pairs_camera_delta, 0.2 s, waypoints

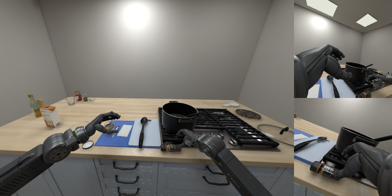R 191 244 574, -39 68 62, 10 -64 76, 53, tips 13 6 104, 18 72 105, 3 72 105, -10 72 102, -23 74 92. L -133 112 430, 91 21 36, 1 85 -53, 51, tips 12 -7 104, 18 -71 106, 3 -71 105, -10 -72 102, -23 -73 92. Camera 544, 0 -93 -36

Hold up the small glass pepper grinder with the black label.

R: position x=-20 y=+11 z=+21 rotation rx=-2.6 ry=+2.0 rz=-6.7 grip=-1 thumb thumb_x=-1 thumb_y=+0 thumb_z=+0 index index_x=+0 index_y=+0 index_z=+0 middle middle_x=+0 middle_y=+0 middle_z=+0 ring ring_x=+0 ring_y=+0 ring_z=+0 little little_x=+0 little_y=+0 little_z=+0 | L: position x=+20 y=+2 z=+8 rotation rx=+6.9 ry=+2.2 rz=+4.0 grip=+1 thumb thumb_x=+0 thumb_y=+0 thumb_z=+0 index index_x=+0 index_y=+0 index_z=+0 middle middle_x=+0 middle_y=-1 middle_z=+0 ring ring_x=+0 ring_y=+0 ring_z=+0 little little_x=+0 little_y=+0 little_z=+0
